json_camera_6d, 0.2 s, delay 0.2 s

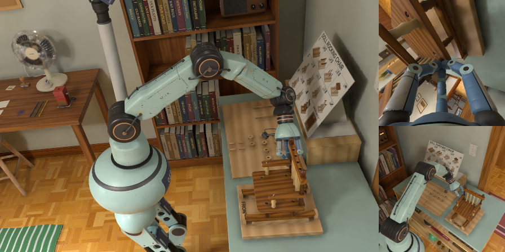R 376 139 1363, 9 99 -10, 92 -4 39, 0, tips 0 -8 145, 6 3 145, -6 3 144. Base. Camera 1165, -15 -76 -63
{"arm": {"position": [0.376, 0.139, 1.363], "rotation": [-0.387, 0.128, 0.913, 0.918, -0.042, 0.395], "gripper": 0.000, "thumb": [0.000, -0.008, 0.145], "index": [0.006, 0.003, 0.145], "middle": [-0.006, 0.003, 0.144]}, "base": [0.000, 0.000, 0.000]}

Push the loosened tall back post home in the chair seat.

{"arm": {"position": [0.376, 0.139, 1.363], "rotation": [-0.387, 0.128, 0.913, 0.918, -0.042, 0.394], "gripper": 0.000, "thumb": [0.000, -0.006, 0.144], "index": [0.002, 0.001, 0.143], "middle": [-0.003, 0.001, 0.143]}, "base": [0.000, 0.000, 0.000]}
